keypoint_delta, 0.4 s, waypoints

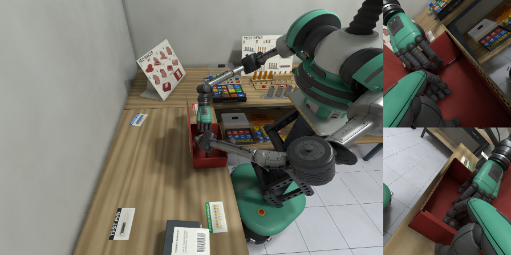R 75 679 686, -1 100 -1, 4 -1 -100, 40, tips 15 19 124, 21 74 125, 4 74 125, -12 75 122, -28 77 109. L 65 695 553, 0 100 1, 6 1 -100, 45, tips 15 -16 124, 21 -76 125, 4 -76 125, -13 -77 122, -28 -78 110. Base. Camera 713, -1 69 72, 100 1 0

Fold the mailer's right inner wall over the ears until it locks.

R498502501502499468499500533t502524499i501491501m500490502r500478494l500500500 L501510499500500521502498491t498488499i500499500r500500500l500500500 B500500500
